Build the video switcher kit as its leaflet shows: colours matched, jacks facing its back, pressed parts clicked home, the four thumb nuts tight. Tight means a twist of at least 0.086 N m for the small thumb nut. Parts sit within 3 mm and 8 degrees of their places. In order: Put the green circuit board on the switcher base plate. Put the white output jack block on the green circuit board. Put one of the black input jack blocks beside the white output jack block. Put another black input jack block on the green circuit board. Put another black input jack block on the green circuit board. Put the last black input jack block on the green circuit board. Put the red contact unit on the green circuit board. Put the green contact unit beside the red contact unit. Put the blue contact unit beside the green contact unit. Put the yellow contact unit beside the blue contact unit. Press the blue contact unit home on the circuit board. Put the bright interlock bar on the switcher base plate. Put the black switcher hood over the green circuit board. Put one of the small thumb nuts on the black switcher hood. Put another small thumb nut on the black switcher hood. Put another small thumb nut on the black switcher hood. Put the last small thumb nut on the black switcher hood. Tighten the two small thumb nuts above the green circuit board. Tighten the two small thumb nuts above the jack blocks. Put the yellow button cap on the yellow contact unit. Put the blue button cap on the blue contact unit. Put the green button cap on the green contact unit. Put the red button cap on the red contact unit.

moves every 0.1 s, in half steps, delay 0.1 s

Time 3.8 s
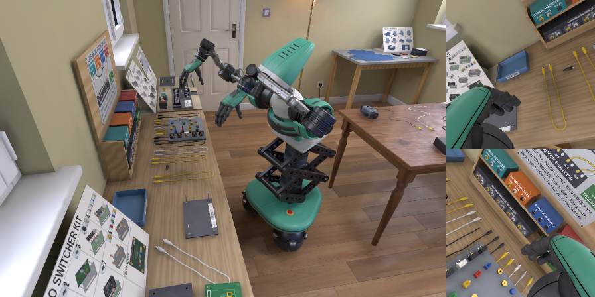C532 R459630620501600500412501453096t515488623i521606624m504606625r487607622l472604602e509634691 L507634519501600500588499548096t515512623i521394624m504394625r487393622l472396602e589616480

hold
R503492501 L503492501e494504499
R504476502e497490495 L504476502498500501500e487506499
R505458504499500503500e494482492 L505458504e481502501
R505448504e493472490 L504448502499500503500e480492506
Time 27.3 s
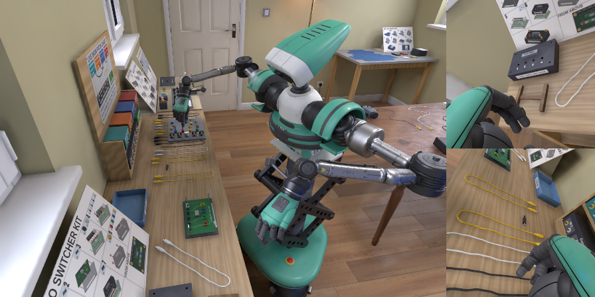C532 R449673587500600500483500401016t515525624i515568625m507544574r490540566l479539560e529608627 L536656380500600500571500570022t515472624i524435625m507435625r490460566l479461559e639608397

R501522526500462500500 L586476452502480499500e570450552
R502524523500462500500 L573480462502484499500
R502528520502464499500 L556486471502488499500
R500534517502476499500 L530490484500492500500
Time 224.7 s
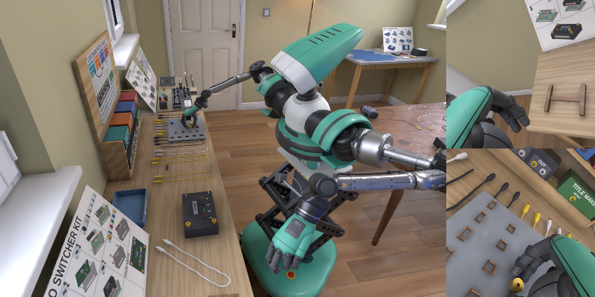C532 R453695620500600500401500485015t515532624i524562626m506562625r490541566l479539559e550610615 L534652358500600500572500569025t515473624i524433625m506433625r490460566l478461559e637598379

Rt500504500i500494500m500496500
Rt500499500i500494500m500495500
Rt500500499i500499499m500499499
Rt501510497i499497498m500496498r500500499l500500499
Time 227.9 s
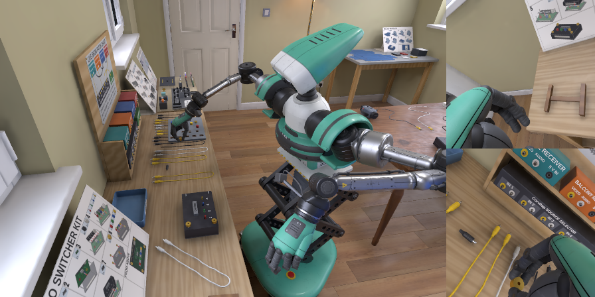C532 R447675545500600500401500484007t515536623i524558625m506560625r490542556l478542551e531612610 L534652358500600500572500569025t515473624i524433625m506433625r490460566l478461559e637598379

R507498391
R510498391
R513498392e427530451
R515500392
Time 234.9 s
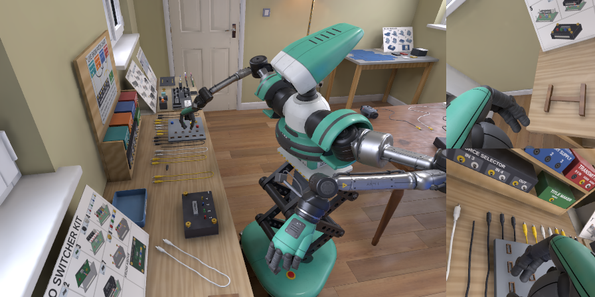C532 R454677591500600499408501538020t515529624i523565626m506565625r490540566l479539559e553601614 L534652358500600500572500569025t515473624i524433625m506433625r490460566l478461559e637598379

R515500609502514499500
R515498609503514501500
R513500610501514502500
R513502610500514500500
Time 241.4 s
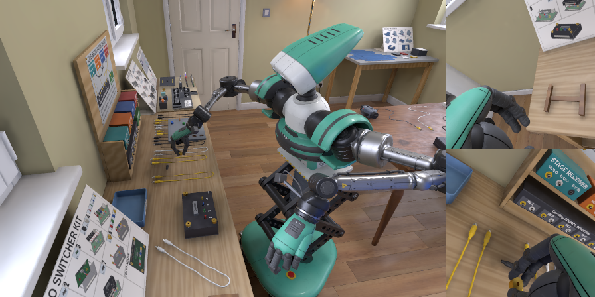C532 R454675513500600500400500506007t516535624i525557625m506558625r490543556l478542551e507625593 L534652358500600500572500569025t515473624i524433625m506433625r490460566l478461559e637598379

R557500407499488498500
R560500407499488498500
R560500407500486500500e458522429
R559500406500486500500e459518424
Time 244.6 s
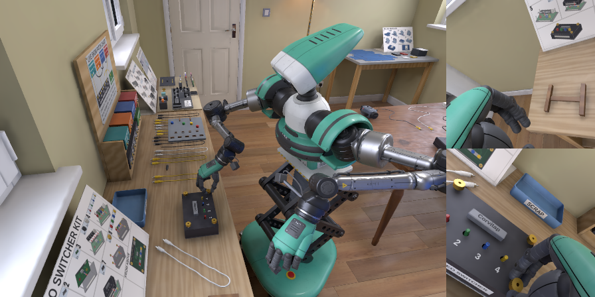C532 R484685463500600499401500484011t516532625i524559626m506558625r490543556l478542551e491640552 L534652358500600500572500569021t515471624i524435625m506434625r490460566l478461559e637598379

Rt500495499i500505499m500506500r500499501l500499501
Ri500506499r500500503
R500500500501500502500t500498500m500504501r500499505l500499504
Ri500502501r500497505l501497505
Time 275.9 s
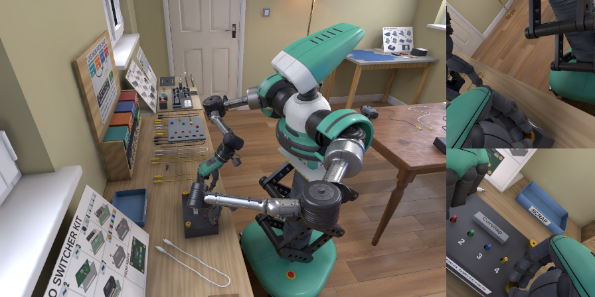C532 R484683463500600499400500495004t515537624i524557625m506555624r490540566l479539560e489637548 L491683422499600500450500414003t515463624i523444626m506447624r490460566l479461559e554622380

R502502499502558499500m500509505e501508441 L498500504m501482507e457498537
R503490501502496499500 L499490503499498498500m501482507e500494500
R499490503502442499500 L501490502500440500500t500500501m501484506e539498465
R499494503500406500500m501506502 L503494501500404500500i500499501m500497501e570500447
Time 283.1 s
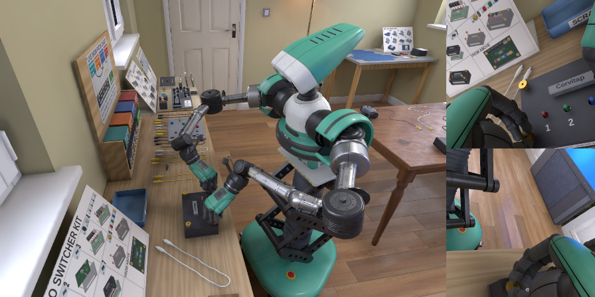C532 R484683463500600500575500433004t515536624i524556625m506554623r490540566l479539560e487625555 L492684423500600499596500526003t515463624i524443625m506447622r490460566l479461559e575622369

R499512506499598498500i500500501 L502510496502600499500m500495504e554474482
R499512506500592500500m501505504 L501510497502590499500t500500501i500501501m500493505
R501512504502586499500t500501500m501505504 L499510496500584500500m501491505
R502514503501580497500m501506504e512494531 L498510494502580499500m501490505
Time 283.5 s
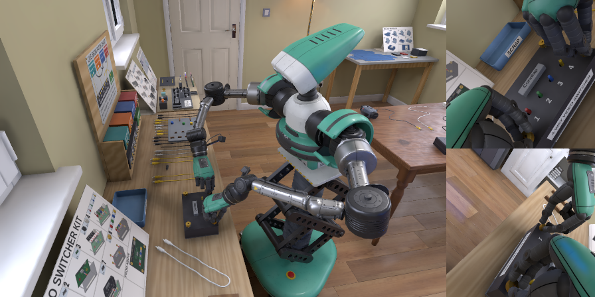C532 R484683464499600500516500401003t515537624i524557626m506555624r490540566l479539560e491621569 L492684422500600499592500460002t515463625i524443626m506448623r490460566l479461559e583618367

R502514503501578497500e512522521 L497512495501580497500m501489506
R502514503502582496500m501506504e508532509 L497512495499582498500i500502499m501488506
R504514502502586496500m501506504 L496512498500586500500t500500499m501487506
R503514501501594497500i500500499m501506504 L496512498502592499500i500501499m501487506
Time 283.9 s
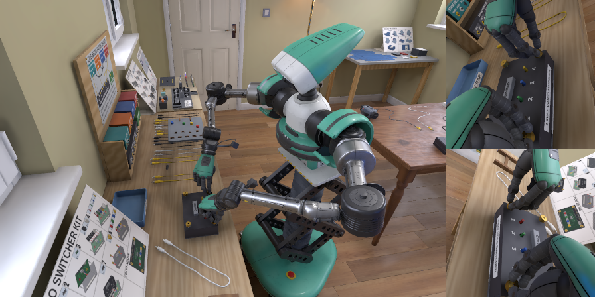C532 R484683464500600500458500409004t515537624i524557626m507556625r490540566l479539560e492625571 L492684422499600499553499415002t515463625i524444626m506448623r490460566l479461559e577619368

R502514499501604497500 L496512498501604497500t499500499m501486506
R502514499501612497500m500506504e481536420 L496512498499612498500m501485507e409518541
R501514497502614496500e482536400 L496512501499614498500m501485507e404510552
R501514497502616496500m500507504e490540390 L497512502498614497500m501484507e404506562
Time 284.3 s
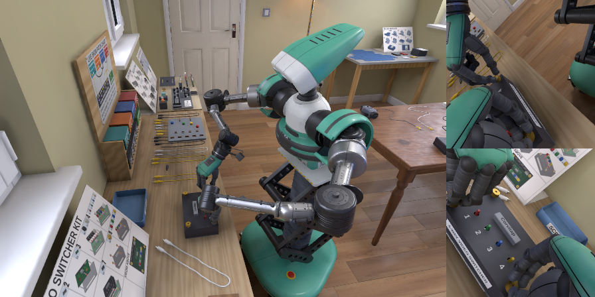C532 R485683463500600499411499455003t515537624i524557625m506556625r490540566l479539560e490630562 L491683422499600500489499401003t515463624i524443625m506446624r490460566l479461559e566622373

R501514497502616496500e503550388 L498512504498616497500m501484507e409504568
R502508499502586499500e510546416 L498506504499588496500m501483507e434500553
R503496501502528499500 L499494503499528496500i499501500
R501490502502468499500m500507504 L501488502499468498500i499500500m501483507
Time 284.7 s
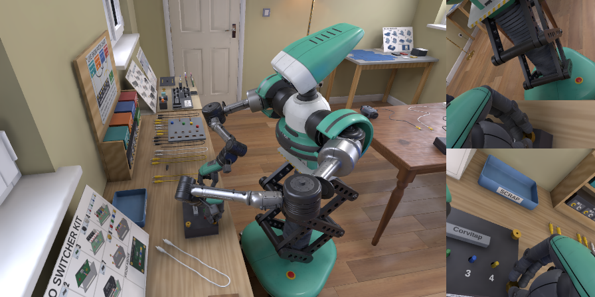C532 R485682463500600499402500521004t515537624i524557625m506557626r490540566l479539560e489638542 L491683422500600500429500429004t515463624i524444625m506444625r490460566l479461559e549622384

R499492503500420500500 L503492501500422500500i500499500m501486505e557498456
R501496504501394502500m500499499 L504496499500396500500m500505498e582496443
R503498505501386502500m500495497 L504498499502386499500m499512495
R502498503498386501500m500494497 L503498501503386501500m499513495e594492450
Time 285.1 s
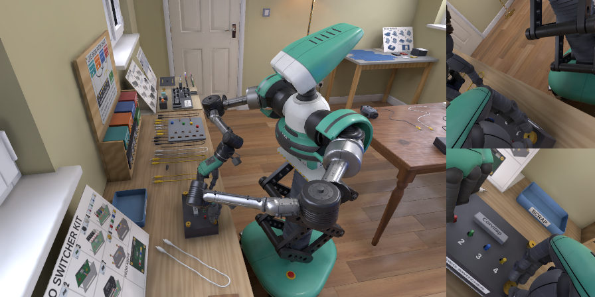C532 R485681463500600501407501463006t515537624i524557625m506562628r490540566l479539560e489634554 L491682422500600499479499402009t514463624i524444625m507433630r490460566l479461559e558621377

R499498503497388499500m500496498 L501498502504388502500t501500501
R498500504497394499500e515468557 L501498502504394502500
R497498502497406499500 L503498501501404502500
R496498501497416499500 L504498502501414502500
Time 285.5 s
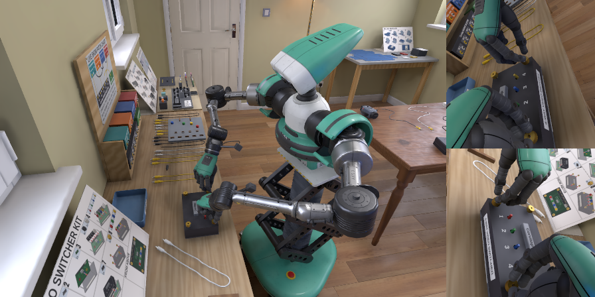C532 R485681464500600501467501405004t515537624i524557625m506557626r490540566l479539560e492626571 L492682422501600499561499421005t515463625i524443625m506443626r490460566l479461559e579618368

R496498501497418499500 L502498503501418502500e529482492
R494498499497418499500 L501500504503418501500
R496500498498418501500 L501498504503418501500e507520500
R497502499500410500500 L501500504500410500500e493548505
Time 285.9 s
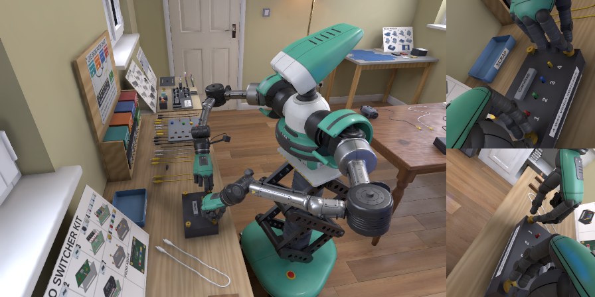C532 R484681464500600500519500402004t515537624i524557625m506557626r490540566l479539560e492625570 L492682422501600500592499462004t515463625i524443625m506443626r490460566l479461559e583616367

R497500499500398500500 L500500500500396500500
R498500497500388500500 L497498502499388503500
R501502497500386500500 L497498502499384503500
R501500497502386499500e487496390 L498500504500384500500
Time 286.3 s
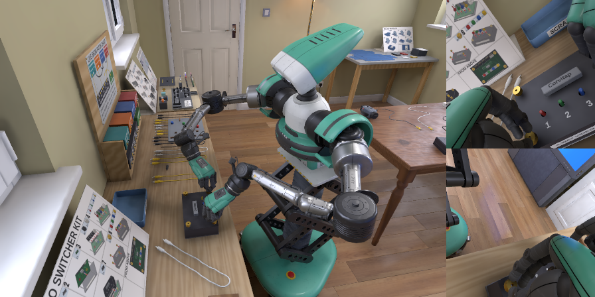C532 R484681464500600499581500441004t515537624i524557625m506557626r490540566l479539560e488629557 L492682423500600501594500535004t515463625i524443625m506443626r490460566l479461559e577624369

R499498498503388501500 L498500501499386498500
R499506498503430501500 L501508502499430498500
R500520500503492501500 L504522502499492498500
R502520503501550502500e502508545 L503520501498550497500
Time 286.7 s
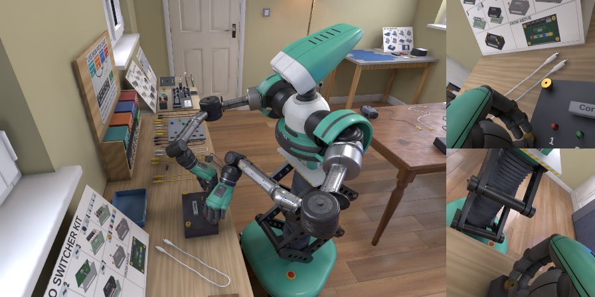C532 R483682463501600500600499497004t515537624i524557625m506556625r490540566l479539560e487628537 L491683423499600501556500583004t515463625i524443625m506443626r490460566l479461559e561631377

R501512504501590502500m500501501e503506585 L503514501498590497500
R498510504503610501500m500503502e508506604 L503514501498610497500
R496510505502614499500e515502606 L503512498499616498500t499501499m500497502
R498510504499608498500m500504503e520494596 L503512498501610497500m501495503
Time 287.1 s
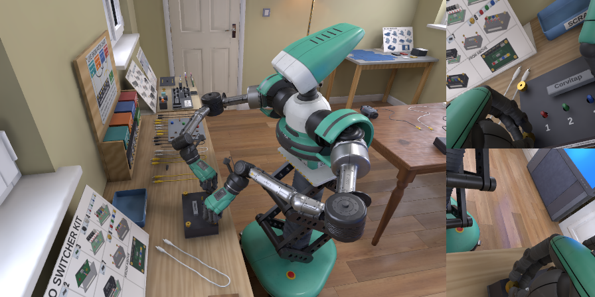C532 R484683463500600500572500431004t515537624i524557625m506555624r490540566l479539560e488629557 L492684423500600499598500522002t517462625i524443625m506447623r490460566l479461559e577625369

R498510504499600498500t501500500e520488578 L502512496501600497500m501494503
R498510504501594497500m500503503e518484561 L502512496500592500500t498501500m501493504
R498510504502590499500e512478543 L499510496500588500500i500501500m501492505
R498512504502588499500m500502503e508480529 L498510494502586499500m501491505e494504502
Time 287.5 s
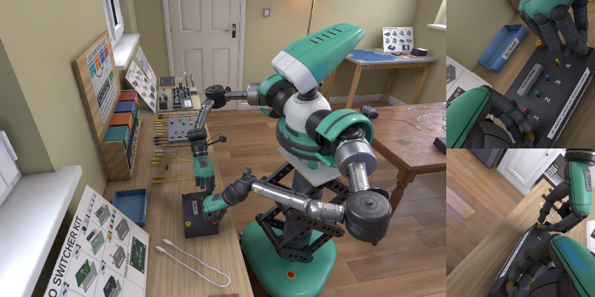C532 R485683464500600500512500401005t515537624i524557625m506557625r490540566l479539560e492625569 L492684422500600499590500455004t515464624i524442625m506448623r490460566l479461559e583621367

R499512503502586499500e505492514 L497510495501586497500m501490506
R498514504502588499500 L496512498501586497500i499502500m501489506
R498514504501590497500 L496512498502590499500t501499501i499503500
R495516503501600497500m499499501 L496512498501598497500t501499500m500488506
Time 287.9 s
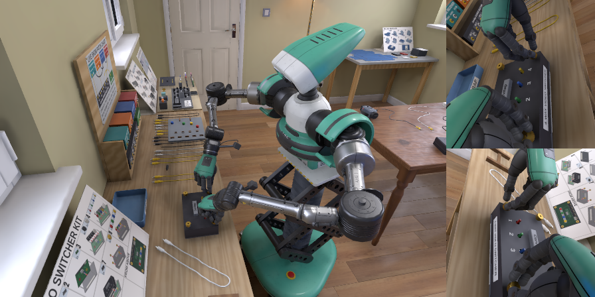C532 R485683464500600500451500413006t515537624i524557625m506561628r490540566l479539560e492626570 L492684422499600499546500411004t514464624i524443626m506447623r490460566l479461559e577624369

R499508498501610497500m500496499e481530433 L496512498499608498500m500487506
R499506498502616499500m500494498e478530408 L497512499499614498500i500502499m500486507
R499506498503616501500m500493497 L496512501501616497500
R497506499503616501500t500501500i500503502m499491497 L497512502499616496500m501485507e403492564
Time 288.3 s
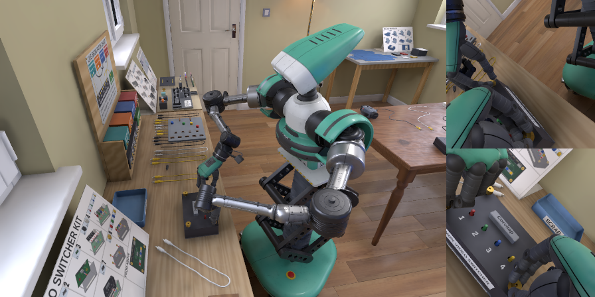C532 R485684463501600499406501465007t515536625i524554624m507562628r490540566l479539560e489631559 L491683422499600500479499402003t515463624i524443626m506447624r490460566l479461559e564626374

R499504498502608499500m499491496e501526392 L498510504499610498500i499502499m501484507e415484564
R500494500503560501500i500504502 L499500503499560498500m502483507e453486535
R501484502503498501500m500490495 L501488504501498497500m502483507
R502484503501442502500m500491495e493470553 L502488503501442497500m502483506
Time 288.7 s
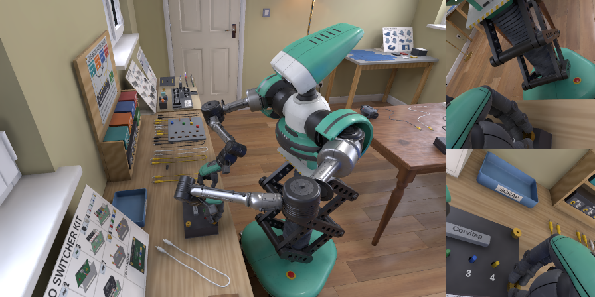C532 R484682463501600500401501516006t515537625i524557626m506558626r490540566l479539560e488635542 L490682422500600500433500426006t515463624i523444625m507440627r490460566l479461559e550624384

R502490503498406501500i500501500e498460589 L504494502502406499500i500500499
R502496503498390501500i500499499m500501500e507464609 L504498499501390502500i501499500m499507497
R502498503498386501500m500505502 L504498499503386501500m499513495
R499498503498386501500m500505503 L503498501503388501500
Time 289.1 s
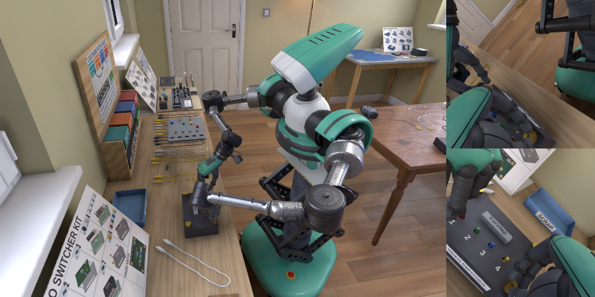C532 R485681464501600501411501454002t515537625i524557626m506552623r490540566l479539560e488629556 L491682422500600498490499401008t515463624i524444625m507434629r490460566l479461559e561624376

R498500504498390501500e520470571 L501498502504390502500m499506498
R497498502497398499500 L502498503502398503500
R496498501497408499500 L502496503502406503500
R496498501497412499500 L502498503503412501500
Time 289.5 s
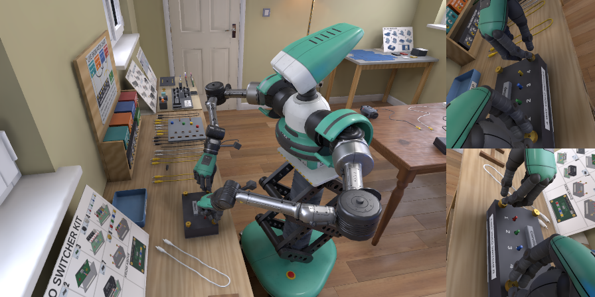C532 R485682464500600502476502403004t515537625i524557625m506556626r490540566l479539560e492623571 L492682422501600499568499427004t515463624i524444625m506443626r490460566l479461559e581621367

R493498500497416499500 L502498503503416501500
R494498499497418499500 L502498503501418502500e509496499
R497500499499416498500 L501500504501416502500
R498500497500408500500 L499498503501408502500
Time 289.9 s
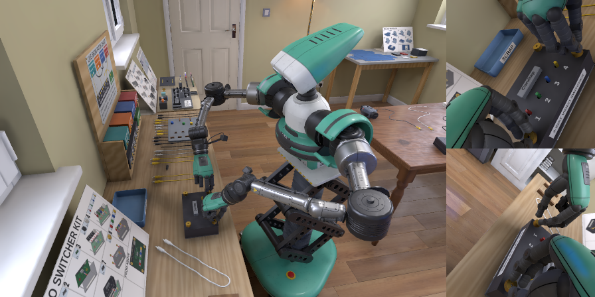C532 R484681464500600501529501404004t515537625i524557625m506556626r490540566l479539560e491623569 L492682422501600500596499472004t515463624i524444625m506443626r490460566l479461559e584620367

R499502498500402500500e480516426 L498500501501400502500e449514514
R498500497500394500500e479500410 L497500502500394500500
R498500497500390500500 L497498502500388500500
R498498497500386500500e491494389 L497498502499386498500
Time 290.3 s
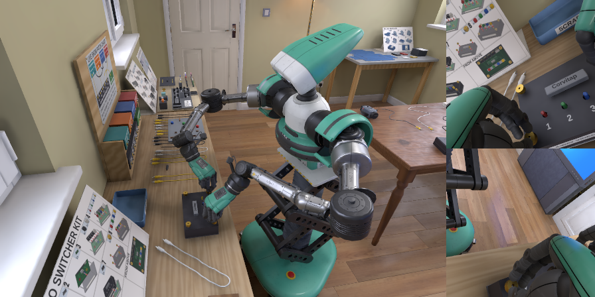C532 R483681463500600499590499457004t515537625i524557625m506556626r490540566l479539560e486626549 L492682423499600501585500552004t515463624i524444625m506443626r490460566l479461559e570624371

R501500497501396502500 L499500503499396498500
R500498500501436502500 L502500503499436498500
R500500500 L504500502498476497500
hold
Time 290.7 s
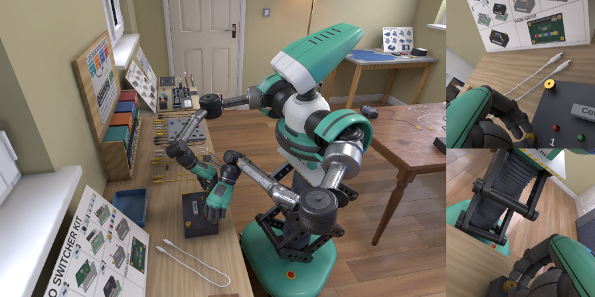C532 R483681463501600499600499504004t515537625i524557625m506556626r490540566l479539560e486625535 L491681423499600500551500586004t515463624i524444625m506443626r490460566l479461559e558628378

L501500502499500498500
L500504500500504500500
L500514500500518500500
L502520499500538500500e528490481
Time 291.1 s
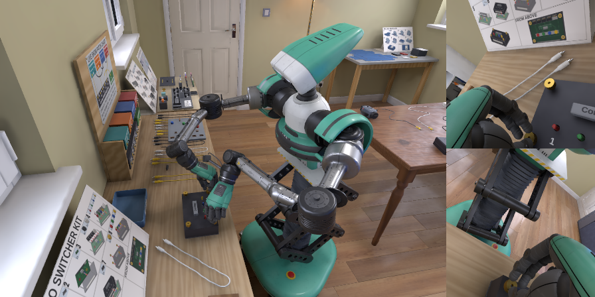C532 R483681463501600500600499504004t515537625i524557625m506556626r490540566l479539560e486625535 L491683423500600500555500584004t515463624i524444625m506443626r490460566l479461559e559628378

R501500502 L502514499500566500500e552480466
L503510501499588498500e574478459
L504508499499598498500m501497502e583480462
L504508499500600500500e582480468
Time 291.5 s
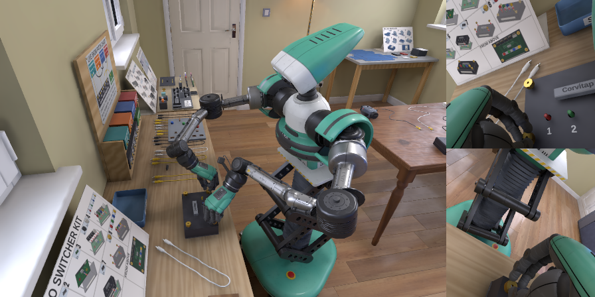C532 R484681463500600500600500504004t515537625i524557625m506556626r490540566l479539560e486625535 L492684423500600499587500549002t516463624i524444625m506447623r490460566l479461559e568625372

L503508498500602500500m501494503
L501506497500600500500t499501501i500500501m501492504
L499506496502592499500m501491505e528478491
L499506496502584499500i499501500m501490505
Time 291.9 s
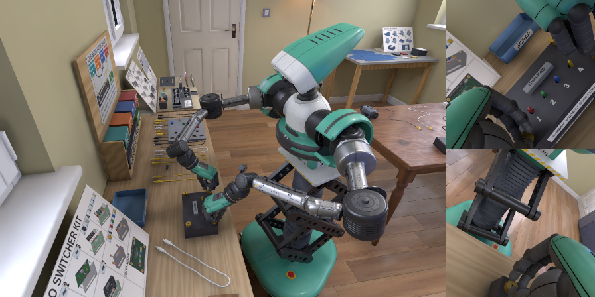C532 R484681463500600500600500504004t515537625i524557625m506556626r490540566l479539560e486625535 L492684423501600499596499471003t516464625i524442626m506448622r490460566l479461559e582619367

L497506495500580500500t499500500m501489506
L497506495500578500500m501488506
L498504497503568501500m501487506
L499494498503528501500i499502499m501486507
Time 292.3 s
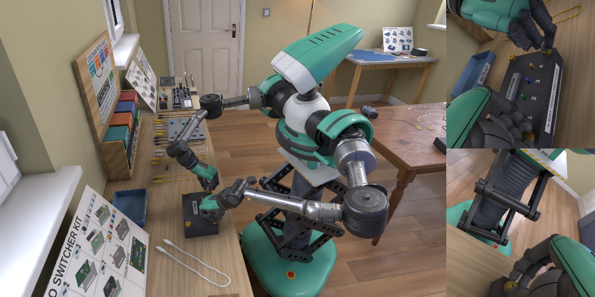C532 R484681463500600500600500504004t515537625i524557625m506556626r490540566l479539560e486625535 L492684422500600499571499429004t515464625i524442626m506447623r490460566l479461559e581618367

L498486501502482499500i499503499m501486507
L501488502500448500500e517482496
R500498500500498500500 L501494502500430500500i501500500m500500499e517480496
L502498503502422499500m499508496
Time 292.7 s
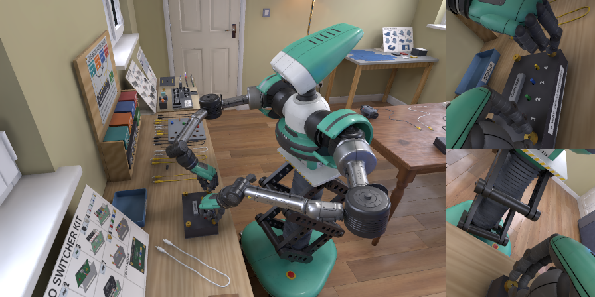C532 R483681463501600500600499505004t515537625i524557625m506556626r490540566l479539560e486625535 L492682422500600499585499448009t515463625i523445625m507434630r490460566l479461559e583616367

L501498504502420499500m499509496
L501500504501416502500e479504505
L498498504499410503500
L498498501500402500500
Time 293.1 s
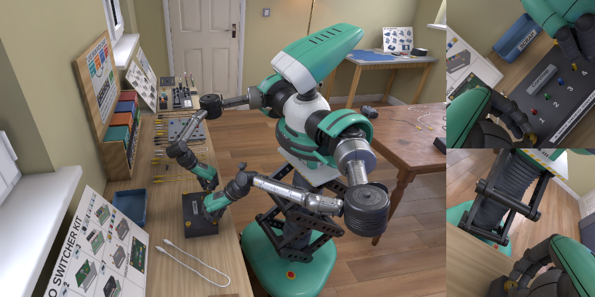C532 R483681463501600500600499505004t515537625i524557625m506556626r490540566l479539560e486625535 L492682422500600500600500498005t515463625i524444625m506443626r490460566l479461559e581616367

L499498503500400500500e422512527
L499500503500400500500
L497498502499400498500
L499500503499408498500e418518547
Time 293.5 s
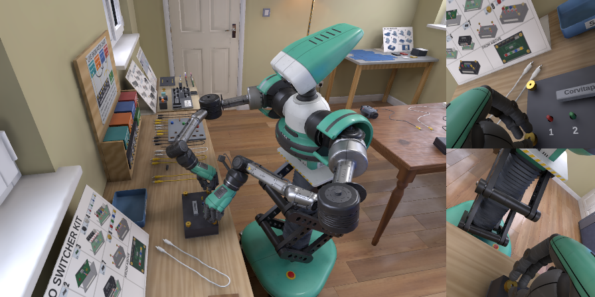C532 R483681463501600500600499505004t515537625i524557625m506556626r490540566l479539560e486625535 L491681423499600501570500571005t515464625i524444625m506443626r490460566l479461559e563621374

L502500503499444498500
hold
L502500499499496498500
L502500499
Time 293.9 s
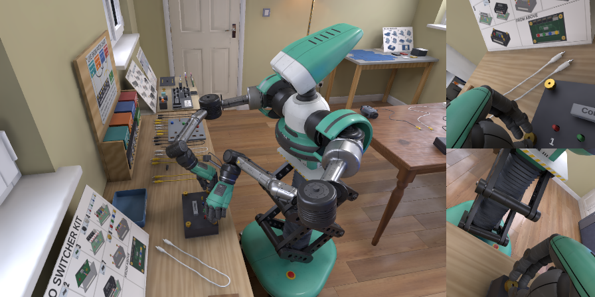C532 R483681463501600500600499505004t515537625i524557625m506556626r490540566l479539560e486625535 L491681423499600500551500586005t515464625i524444625m506443626r490460566l479461559e557622378

hold
Rt500497500i500502500m500503500 Lt500502499i500497500m500497499
Rt500491500i500508500m500509500 Lt500508499i500491500m500492499
Rt500490500i500509500m500509500 Lt500509500i500490500m500491500
hold
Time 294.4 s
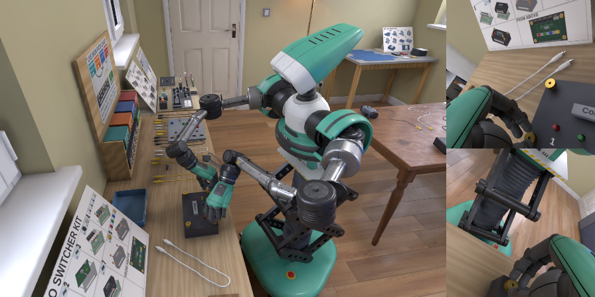C532 R483681463501600500600499505010t515535625i524559625m506560625r490540566l479539560e486625535 L492682423499600500550500586010t515466624i524441625m506440625r490460566l479461559e557622378

hold
hold
R501502502 L501502502
R501508502 L500508500
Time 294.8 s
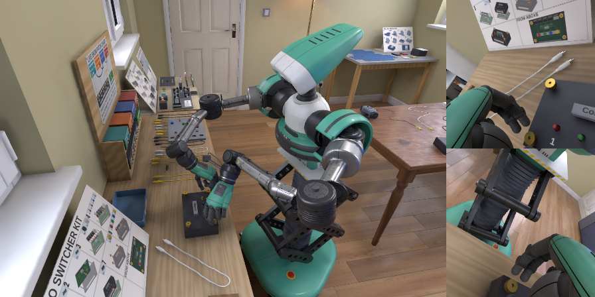C532 R483681463501600500600499505024t515527625i524566625m506566626r490540566l479539560e486625535 L492682423499600500550500586024t514473625i524434625m506434625r490460566l479461559e557622378

R500516500 L500516500
R500520500 L500520500
R502516499 L500516500
R500508500 L500508500
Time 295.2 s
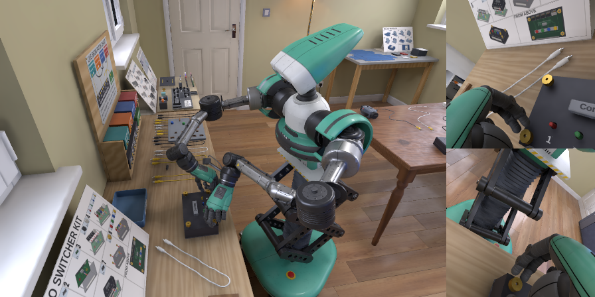C532 R483685463501600500600499505024t515527625i524566625m506566626r490540566l479539560e487627535 L492685423500600500551500586024t514473625i524434625m506434625r490460566l479461559e556623378

R500502500
R501500502
hold
Rt500505500i500497500m500496500 Lt501495500i500503500m500504500
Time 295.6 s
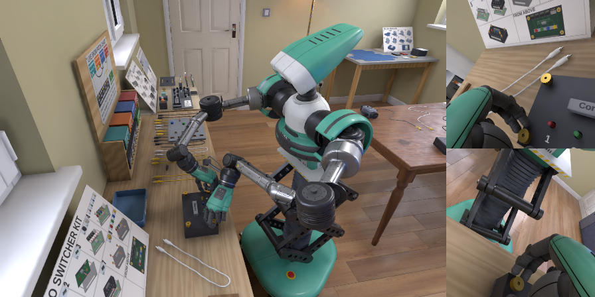C532 R484685463501600500600499505024t515527625i524566625m506566626r490540566l479539560e487627535 L492686423499600500551500586024t514473625i524434625m506434625r490460566l479461559e556624378

Rt500506500i500495500m500494500 Lt501493500i500505500m500505500
Rt500506500 Lm500505500
Rt500505500i500495500m500499500 Lt500495500i500505500m500505500
Rt500505500i500495500m500500499 Lt500495500i500505500m500501500
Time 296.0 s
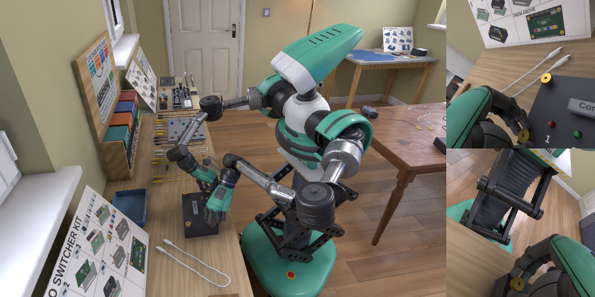C532 R484685463501600500600499505014t515533625i524562625m506562626r490540566l479539560e487627535 L492686423499600500550500586014t515467625i524438625m506438626r490460566l479461559e556624378

Rt500505500i500499500 L500500500t500499499i500501500m500501499
Rt500506498i499497499m500495498r500501499l500500499 Lt501490496i499504498m500505497r500500499l500500499
Rt501514495i498493497m500490497r500500497l500500498 Lt502483493i498507497m499510496r500500497l500500497
Rt502521491i498488496m500487495l501500497 Lt501484495m499509497
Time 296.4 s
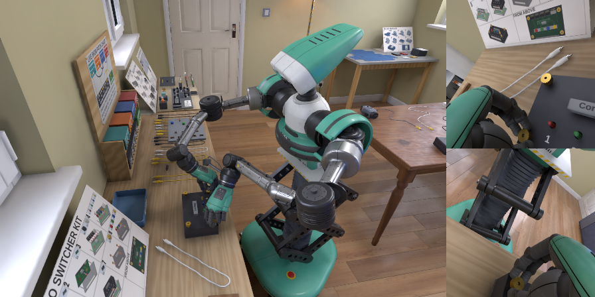C532 R484685463501600500600499505010t515536625i524561626m506562625r490540565l479539559e487627535 L492686423500600500551500586010t515465624i524440625m506440625r490460565l479461558e556624378

Rt502521491r500500497 Lr500500497
R500500500500506500500t502521491i498488496m499487494r500500497l501501497 L500498500500506500500r500500497l501499498
R500500500500530500500i498489496r500500497e497496524 L502500499500528500500l501499498
R500498500500552500500r500500497l500500498 L502500499500550500500r500500497l501499498
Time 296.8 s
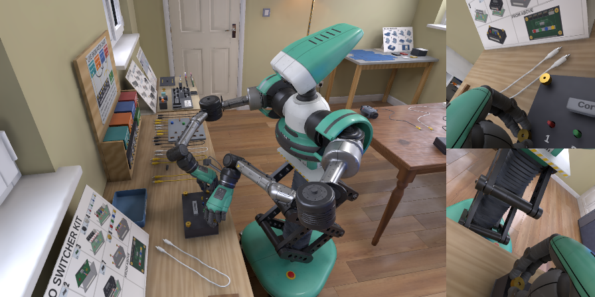C532 R484685464501600500600499496008t516537624i524559625m506561625r490540561l479540556e486627537 L492686423500600500558500582009t515464624i524440625m505440625r491460561l479460555e558623377

R500498500500562500500r500500497l500500498 L502498499500562500500t502484494r500500497l500500498
R500498500500564500500 L502498499500564500500t501482493i499508497m500508496l500500498e553482471
R500498500500564500500t503514496i498493498m500491497r500501497l500501498 L500500500500564500500t500480492i498509497m500509496r499499498l500500498
R500498500497564499500l500501498e506494561 L500498500500564500500t498480492i498510497l500499498
